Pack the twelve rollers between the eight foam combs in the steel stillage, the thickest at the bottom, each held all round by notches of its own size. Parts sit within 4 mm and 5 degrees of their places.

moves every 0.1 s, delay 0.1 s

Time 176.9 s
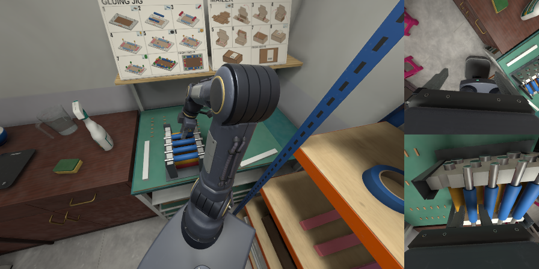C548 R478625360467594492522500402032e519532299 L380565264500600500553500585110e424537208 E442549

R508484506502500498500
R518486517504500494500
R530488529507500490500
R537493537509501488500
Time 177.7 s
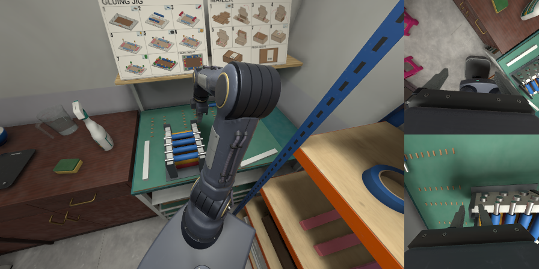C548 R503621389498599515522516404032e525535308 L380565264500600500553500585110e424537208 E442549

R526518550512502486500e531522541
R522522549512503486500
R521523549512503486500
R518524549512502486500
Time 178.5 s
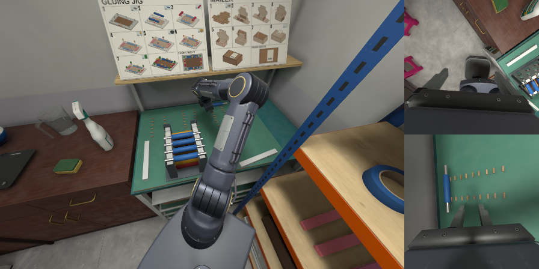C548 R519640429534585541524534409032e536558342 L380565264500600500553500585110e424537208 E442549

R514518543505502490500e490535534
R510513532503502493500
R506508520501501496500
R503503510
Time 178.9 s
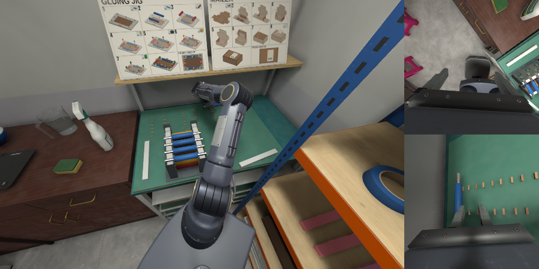C548 R524646443544579543525535410032e532570353 L380565264500600500553500585110e424537207 E442549

hold
R500499500501500500500
hold
hold
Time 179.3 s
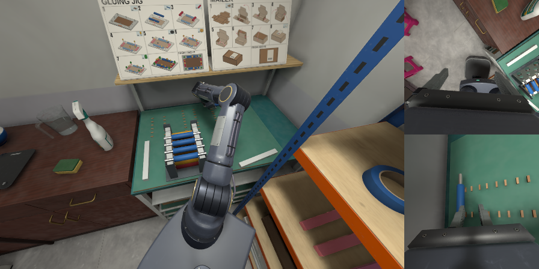C548 R524647445544579543525535410032e532571354 L380565264500600500553500585110e424537207 E442549

hold
R503501505499501499500
R505503513
R506505520496501500500
R507505523494502500500
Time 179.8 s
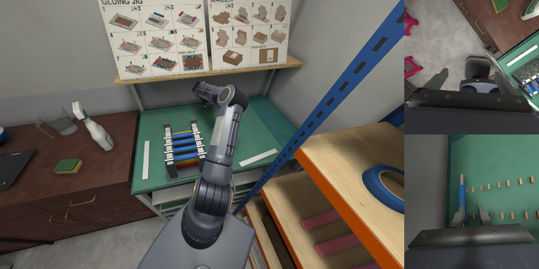C548 R526648449545579542525534409032e530577358 L380565264500600500553500585110e424537207 E442549

R506504519493502502500
R503503513493501503500
R502502508494500504500
R501504505496500503500
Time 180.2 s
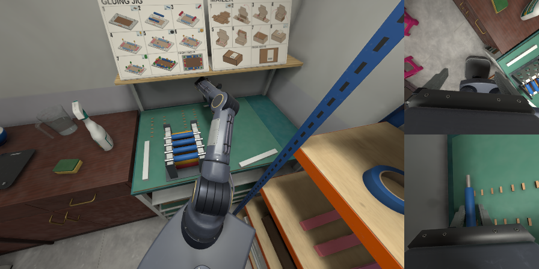C548 R527650456543584532522524405032e524588364 L380565264500600500553500585110e424537207 E442549

R501506503
R500509502
R500506500
hold
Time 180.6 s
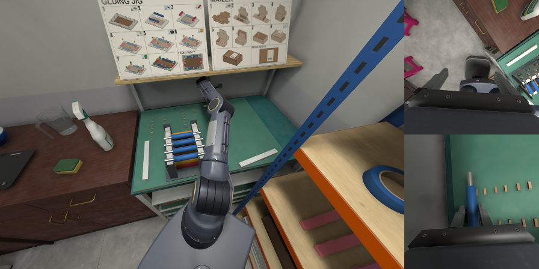C548 R528653458542586529521522405032e523592365 L380565264500600500553500585110e424537207 E442549

hold
R501499499500500500482
hold
hold
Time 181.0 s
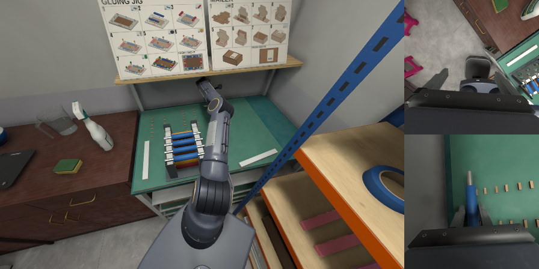C548 R528654458542586529521522405025e522593365 L380565264500600500553500585110e424537207 E442549

hold
R500497498
R500491498
R500486497501500500500
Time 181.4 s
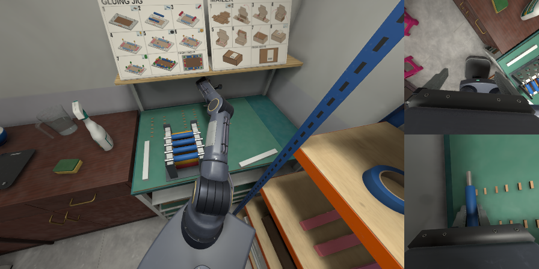C548 R528653458542586529521522405024e523592365 L380565264500600500553500585110e424537207 E442549

R498487494502500498500
R495491488503500495500
R487491477504500494500e509473487
R481489465506499494500e510464483
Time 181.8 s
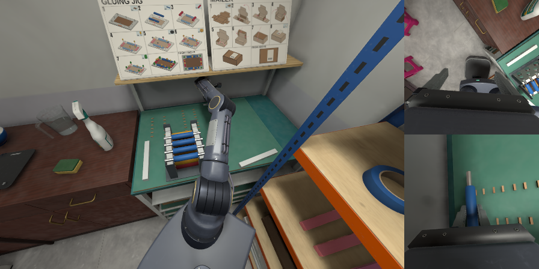C549 R525649453546582533523525406024e525583362 L380565264500600500553500585110e424537207 E442549

R477486457505499495500e505460479
R475483453504499496500e500462479
R473481453502499497500e498467480
R473480454
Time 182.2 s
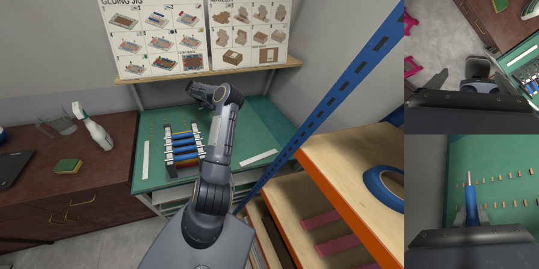C548 R516643437551577539526530408024e526566352 L380564264500600500553500585110e424537207 E442549

R472478454498500499500
R471476454496501500500
R471474455494501500500
R471473456493501501500e495485486
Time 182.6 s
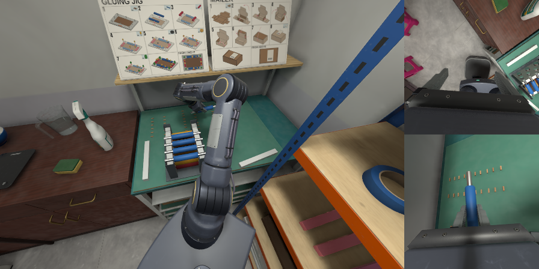C548 R504634418552577537526527407024e524556344 L380565264500600500553500585110e424537207 E442549

R469472455492501502500e496487487
R471474456491501502500e494489489
R470474454491501502500e493490490
R471476453491501502500
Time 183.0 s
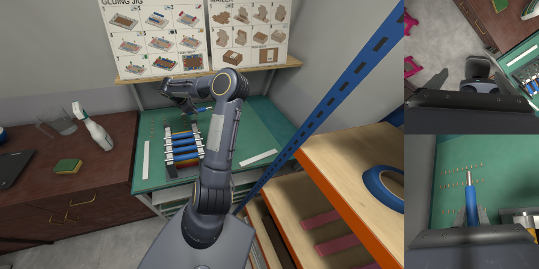C548 R490622397550582527524516404024e522550338 L380565264500600500553500585110e424537208 E442549

R471481450490501502500
R472487448490501503500
R476497452491501503500
R481504459492501503500e497501501
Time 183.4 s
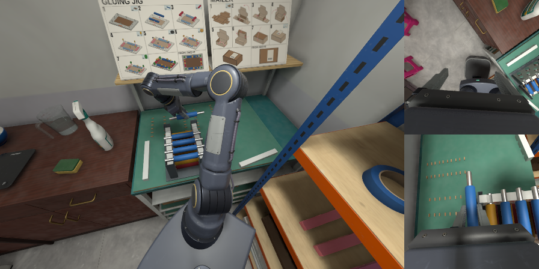C548 R481616379548586517523506403024e520547334 L380565264500600500553500585110e424537208 E442549

R488510473494501502500
R494511487
R498507495498500501500
R499502498
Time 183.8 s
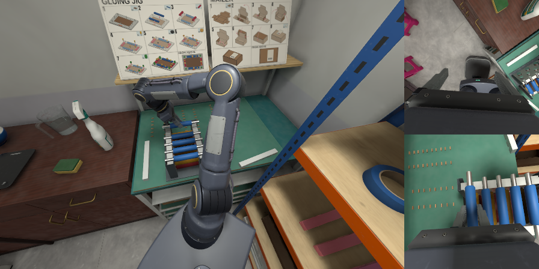C548 R476620370546588510522500402024e519548336 L380564264500600500553500585110e424537208 E442549

R500500499
hold
hold
R500506499
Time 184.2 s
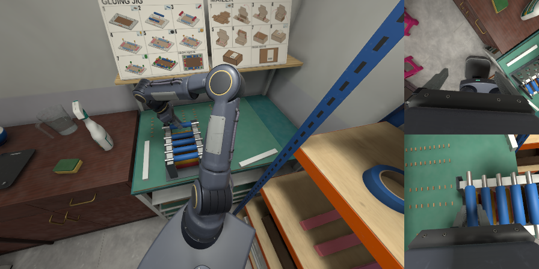C548 R476621370546588510522499402024e519548336 L380564264500600500553500585110e424537208 E442549

R500514499
R500516499
R501514499500500500510
R501507499501500500507
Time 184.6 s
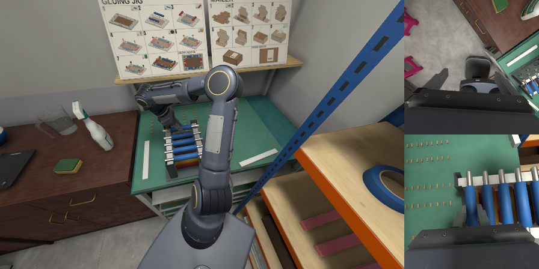C548 R476628370546588510522499402024e518549338 L380564264500600500553500585110e424537208 E442549

R501502499
hold
hold
hold
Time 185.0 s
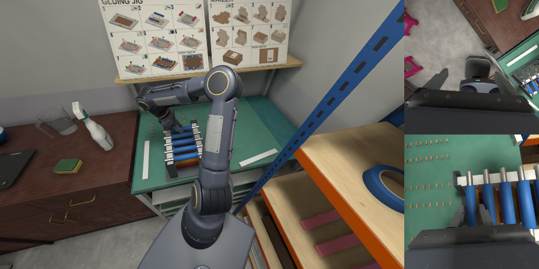C548 R476628370546588510522500402031e518550338 L380564264500600500553500585110e424537208 E442549

hold
hold
R500492499
R501485499
R503483498500499501500
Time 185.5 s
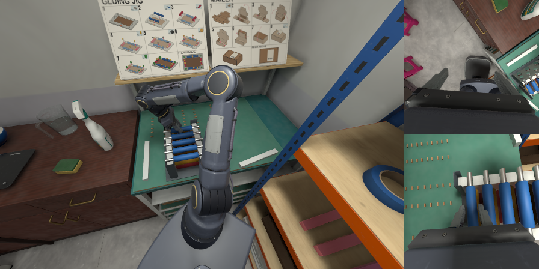C548 R476625370546588510522500402031e518549337 L380564264500600500553500585110e424537208 E442549

R507486497500499501505
R520489494499500503500
R533492491499499505500
R544496488499499506500
